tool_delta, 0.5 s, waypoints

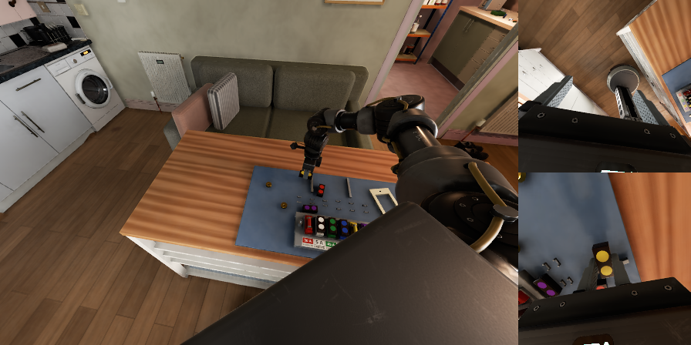R 220 682 568, 0 100 0, 34 0 94, 25. L -577 171 79, 0 100 0, 88 0 48, 110. Base. Head -29 50. Camera 739, 0 76 64, 100 0 0

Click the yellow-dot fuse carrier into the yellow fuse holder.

R449452469500500534475 L499500500500500500500 B500500500
